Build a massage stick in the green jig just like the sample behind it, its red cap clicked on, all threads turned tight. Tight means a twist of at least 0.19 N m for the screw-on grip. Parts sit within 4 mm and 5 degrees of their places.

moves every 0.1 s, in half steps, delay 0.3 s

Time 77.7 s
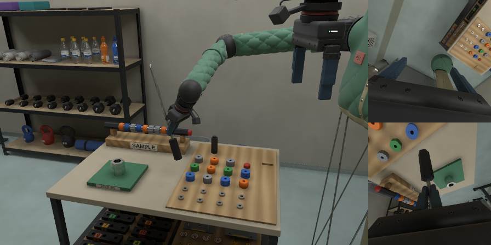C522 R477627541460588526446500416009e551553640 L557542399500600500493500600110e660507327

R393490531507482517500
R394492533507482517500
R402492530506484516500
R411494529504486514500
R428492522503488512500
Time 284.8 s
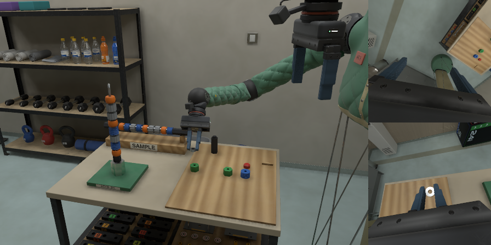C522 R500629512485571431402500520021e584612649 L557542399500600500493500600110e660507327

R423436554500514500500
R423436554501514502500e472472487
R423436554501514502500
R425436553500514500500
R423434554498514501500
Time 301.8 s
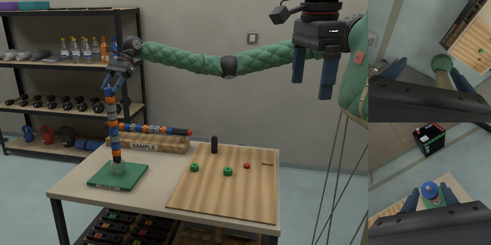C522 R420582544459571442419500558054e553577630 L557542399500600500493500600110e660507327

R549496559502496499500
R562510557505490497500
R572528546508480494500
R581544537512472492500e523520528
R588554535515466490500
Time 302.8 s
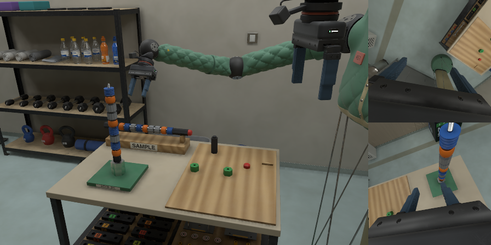C522 R447594561478580444407499536054e567583652 L557542399500600500493500600110e660507327

R592562537519462497500
R591560535521464498500
R592562537522464500500
R591558538520464501500
R591558538518464502500
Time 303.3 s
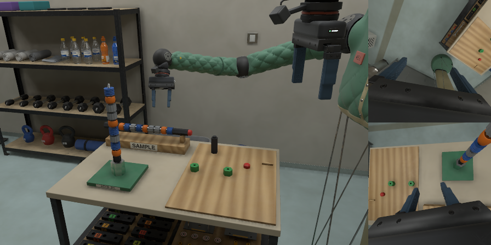C522 R472610570498589455400499504054e577584664 L558542399500600500493500600110e660507327

R589558539518464502500
R589560539519464504500
R588558537519464507500
R588558537517464508500
R585556537516464509500
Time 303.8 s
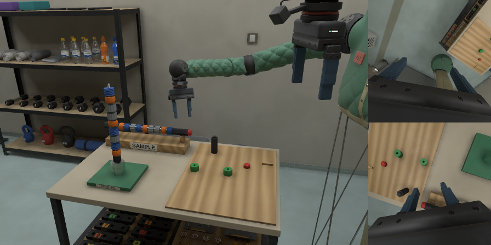C522 R495626580508596473404500471054e589584675 L558542399500600500493500600110e660507327

R582556536516466509500
R574550532514470510500
R565542529511472509500
R553536522510478508500
R541526518508484504500
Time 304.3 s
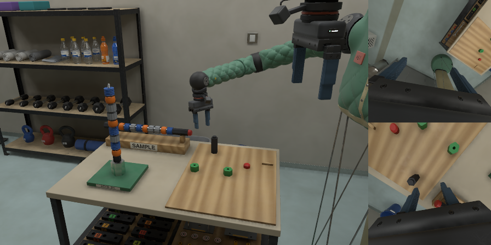C522 R518642589506599491419500442054e602583686 L558542399500600500493500600110e660507327

R528516510504488502500
R517508508502492503500
R509504503
R504500502
hold
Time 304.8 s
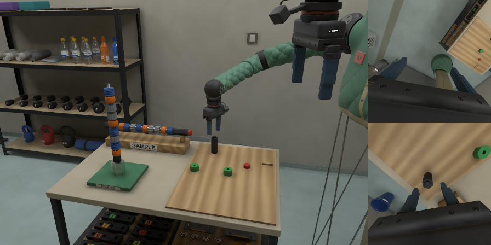C522 R530651594501600500431500428054e610581691 L558542399500600500493500600110e660507327

hold
R503510501
R503524501500502500500
R502540503500504500500
R502548503500506500500
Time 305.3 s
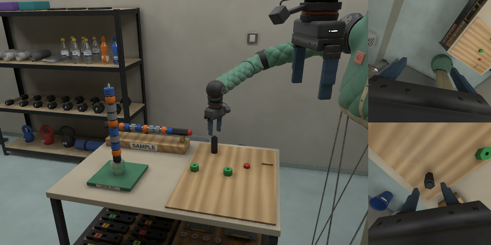C522 R531652595500600500432500427054e611581692 L557542399500600500493500600110e660507327

R501550502500506500500
R501546502500504500500
R501534502
R501520502498502501500
R503508501
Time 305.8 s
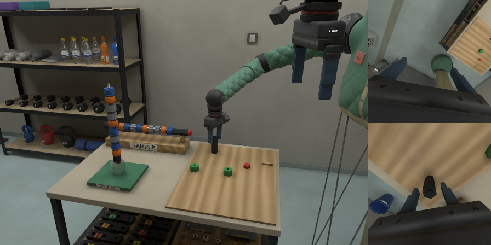C522 R531663595501600500429501430054e611585690 L557542399500600500493500600110e660507327

hold
hold
R501498502501500502461
hold
R501498502500500500500
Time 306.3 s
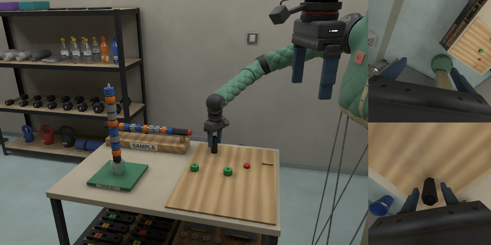C522 R531668595500600500428500430054e612587689 L558542399500600500493500600110e660507327

hold
hold
hold
R503496501
R503484501
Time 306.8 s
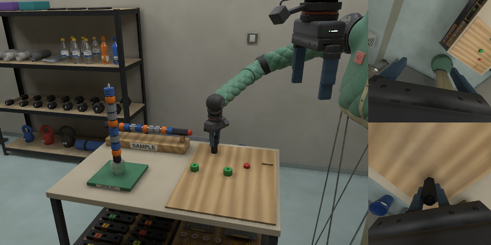C522 R531668595500600500428500430029e611587689 L557542399500600500493500600110e660507327

R501470502
R497444499
R491422497500498500500
R472410490500494500500
R454410482500490500500
R437414475500486500500
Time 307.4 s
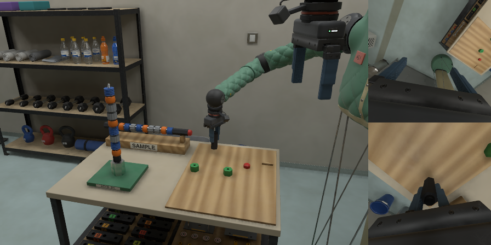C522 R530660595500600500428500430029e611585690 L557542399500600500493500600110e660507327

R429422473500484500500
R427426474500484500500
R428424471500484500500
R428426471500484500500
R429426473500484500500
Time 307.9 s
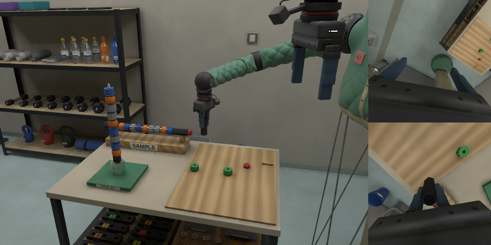C522 R516638589500600500437500423029e601581685 L557542399500600500493500600110e660507327

R427426474501484502500
R429426473501484502500
R428424471500484500500
R428426471500484500500
R429428473499484503500
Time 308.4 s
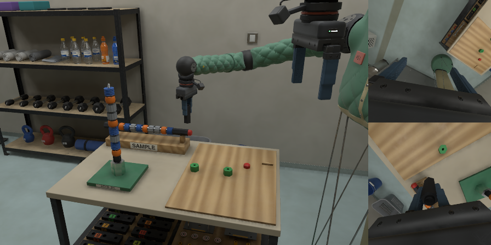C522 R496619581501600500449500414029e584578674 L557542399500600500493500600110e660507327

R427424474499482503500
R427424474500482500500
R429426473500484500500e435446433
R429426473499484503500e442434438
R427422474499484503500e441436431
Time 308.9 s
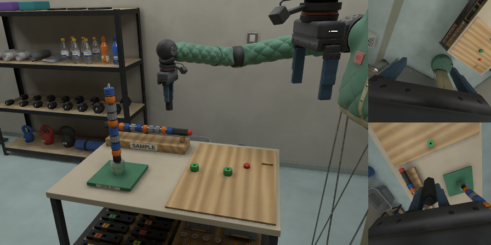C522 R476600574501600500463500407029e568570661 L557542399500600500493500600110e660507327

R430426475501484502500
R428424471500484500500
R428426471500484500500
R426426473499484503500
R429428473499484503500
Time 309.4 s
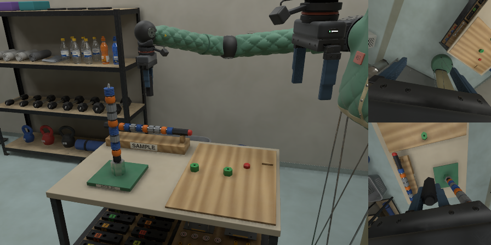C522 R456581566501600500477500403029e554555645 L558542399500600500493500600110e660507327

R426428473501484502500
R426442473501488502500
R429458473501492502500
R437476478
R450490483499498503500
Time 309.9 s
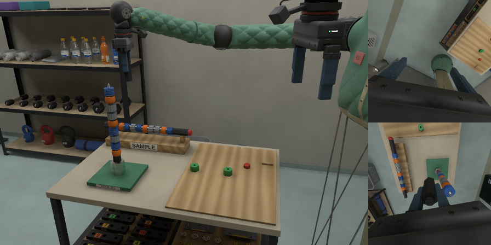C522 R436563558501600500491500400029e543540624 L557542399500600500493500600110e660507327

R467496491
R484498498
R497498502
R502498503
hold
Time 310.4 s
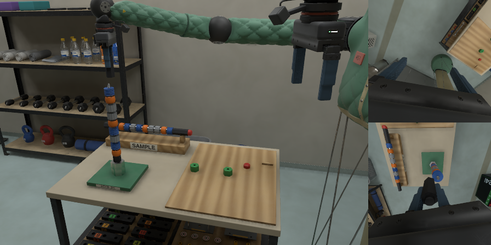C522 R422559553501600500494500400029e538530602 L557543399500600500493500600110e660507327

hold
hold
hold
hold
R505498504500500500500
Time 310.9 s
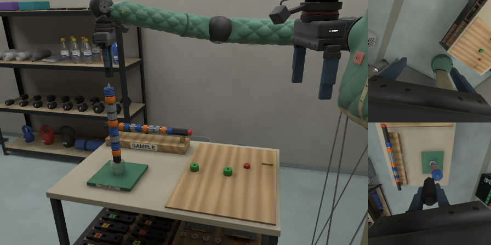C522 R421559552500600500494500400029e537529601 L558542399500600500493500600110e660507327

hold
hold
R503500493
R502506482
R504512471
R505516468
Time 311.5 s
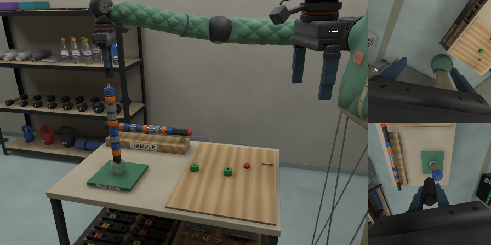C522 R421559553500600500494500400029e537529601 L558542399500600500493500600110e660507327

R504518478
R504516492
R504514499
R504510502
R505506504
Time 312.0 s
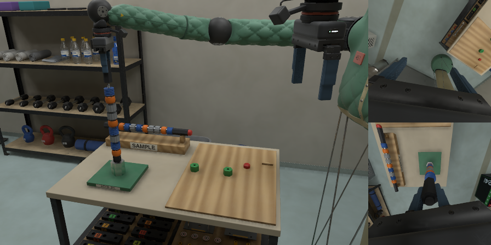C522 R421563546500600500494500400029e537531596 L557543399500600500493500600110e660507327

hold
hold
hold
R504502502500502500500
R504506502500506500500
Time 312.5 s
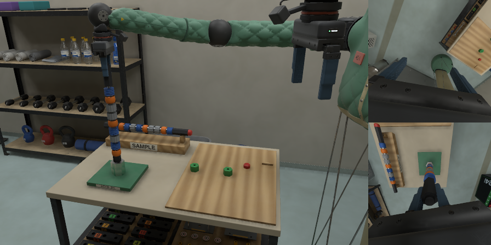C522 R421566545500600500494500400029e537532596 L557542399500600500493500600110e660507327

R504504502500518500500
R504502502500534500500
R504502502500556500500
R504502502498574501500
R504502502498592501500e496512462
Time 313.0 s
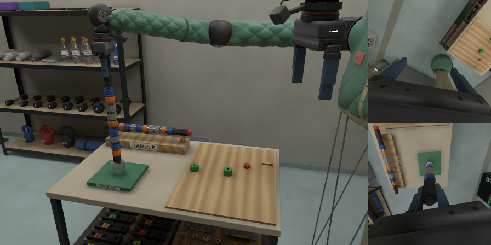C522 R421566545500600500488500401029e536532596 L558542399500600500493500600110e660507327

R504502502498604501500
R506502501500608500500
R506502501498610501500
R506502501498612501500
R504502502498612501500
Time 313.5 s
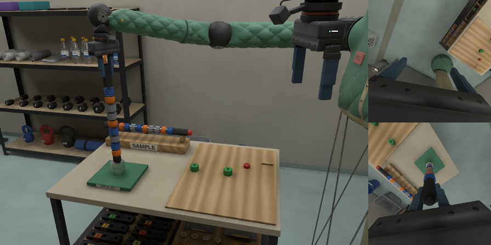C522 R421566545500600500426500432029e536534595 L557542399500600500493500600110e660507327

R504502502498612501500
R504502502498610501500
R504502502500610500500
R503502501501612502500e495508457 Le488492503
R506502501501612502500
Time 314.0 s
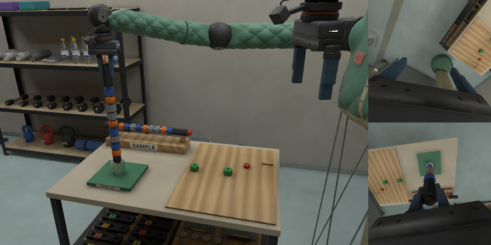C522 R421567545501600500403501526029e536535595 L558542399500600500493500600110e660507327

R506502501499612503500
R505502504498612501500
R502502503500612500500
R504502502501612502500
R504502502501612502500
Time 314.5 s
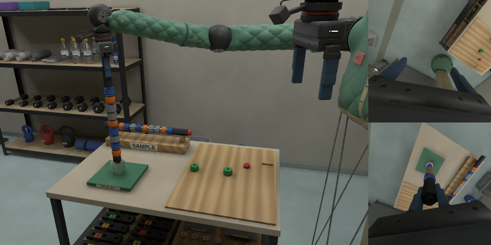C522 R421567545500600500469500595029e536538594 L557542399500600500493500600110e660507327

R505502504501612502500
R504502502501610502500e497506456
R504502502501610502500
R504502502500612500500
R504502502500612500500
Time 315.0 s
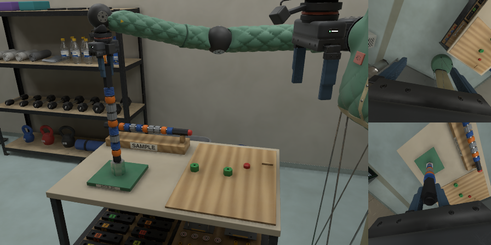C522 R421567545500600500565500576029e536539593 L558542399500600500493500600110e660507327

R504502502501608502500
R506502501501596502500
R505502504500578500500
R504502502500554500500
R504502502500536500500
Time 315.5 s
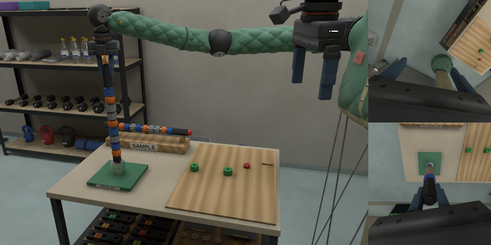C522 R421567545500600500599500488029e536542591 L558542399500600500493500600110e660507327

R504502502500518500500
hold
hold
R505504504500500500518
hold
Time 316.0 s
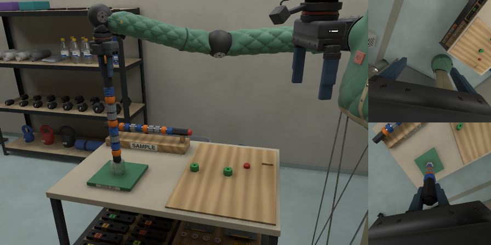C522 R421567545500600500584500446029e536543590 L558542399500600500493500600110e660507327

hold
R504502502
hold
R507494503501492502500
R507496503500482500500
R507496503500464500500
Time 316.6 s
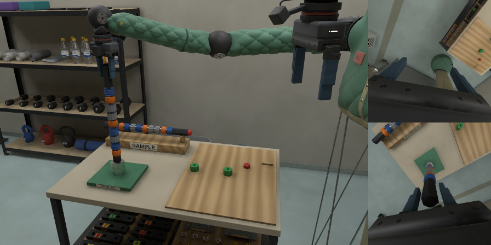C522 R421568545501600500584500445047e536543590 L557543399500600500493500600110e660507327

R506496501498448501500
R504498502498428501500
R504498502500410500500e495484465
R504496502500402500500
R504498499500396500500
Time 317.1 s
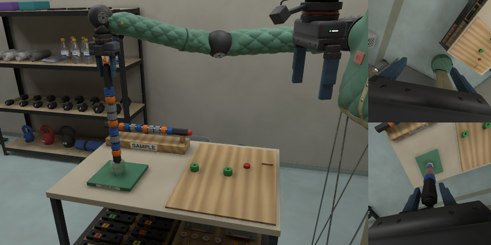C522 R421567545500600500594500467047e536543592 L558542399500600500493500600110e660507327

R504496502500396500500
R504496502500394500500
R505496504500396500500
R505496504500394500500
R505496504500394500500
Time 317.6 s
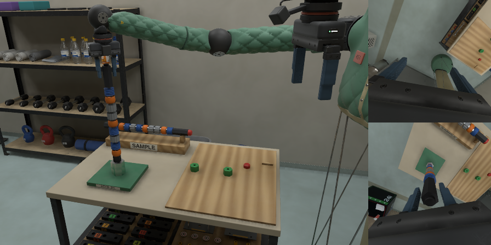C522 R421567545500600500584500554047e536541593 L557542399500600500493500600110e660507327

R502496503500396500500e500488464
R504496502497396499500
R506498501499394498500
R505496504500394500500
R504498502500394500500
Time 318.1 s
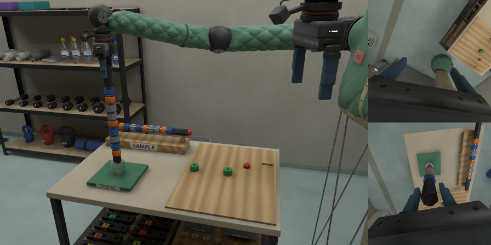C522 R421567545500600501504499600047e536539594 L557542399500600500493500600110e660507327

R504496502500394500500
R506496501498394501500
R505496504498394501500
R505498504500394500500
R504496502500394500500e496492455 Le486490504
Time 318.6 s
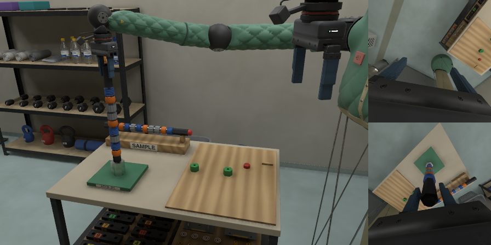C522 R421567545500600501420500560047e536536595 L558542399500600500493500600110e660507327

R504496502500394500500
R506498501500396500500
R504498502500394500500
R504498502500396500500
R505496504500400500500
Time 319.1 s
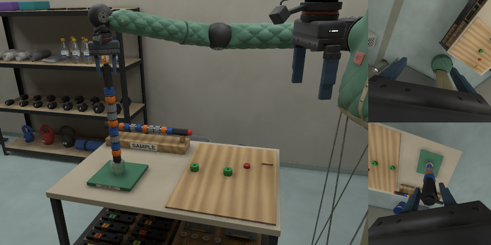C522 R421567545500600500405500468047e536535596 L557542399500600500493500600110e661507327

R505496504500410500500
R504496502500426500500
R504496502500450500500
R504496502500468500470
R504498502500486500500
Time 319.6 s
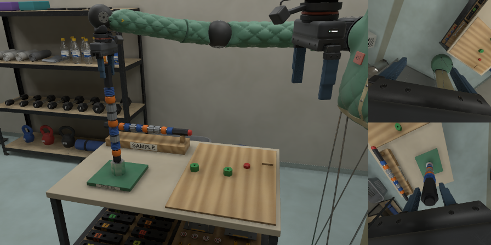C522 R421567545500600500468500405047e537533597 L557542399500600500493500600110e661507327

hold
R505498504
hold
R505498504500508500500
R504498502500518500500
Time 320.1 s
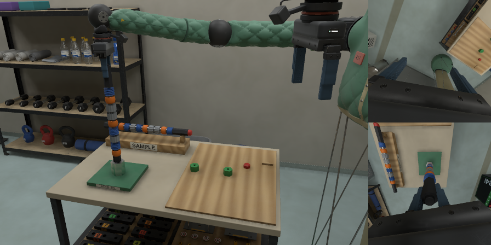C522 R421567545500600500495500400029e537533596 L557542399500600500493500600110e661507327

R504498502500536500500
R504498502500554500500
R504498502500574500500
R506498501500590500500e496506455
R507498503498598501500
